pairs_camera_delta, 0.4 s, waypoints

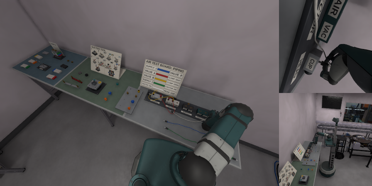R 716 203 930, 95 17 28, 1 -86 51, 0, tips 15 36 106, 18 57 109, 7 45 62. Base. Head 18 55. Camera 1800, 0 -58 -82

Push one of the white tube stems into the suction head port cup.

position x=-2 y=+10 z=+9 rotation rx=-0.2 ry=-0.1 rz=+0.1 grip=-1 thumb thumb_x=+5 thumb_y=+21 thumb_z=-12 index index_x=+5 index_y=-21 index_z=-15 middle middle_x=+0 middle_y=+0 middle_z=+0 | base forward=+0 left=+0 turn_left=+0.0
